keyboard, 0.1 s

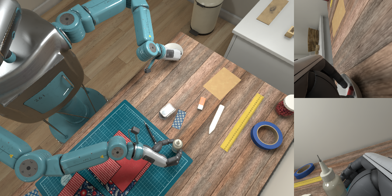R 51 771 144, 74 45 49, 55 0 -83, 30, tips 15 23 125, 20 68 126, 4 67 125. L 67 816 604, 7 79 61, -99 0 11, 9, tips 15 -30 124, 15 -64 125, 6 -44 74. Camera 1593, -7 91 42, 100 8 0

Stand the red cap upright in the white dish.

R> x15 L> f2
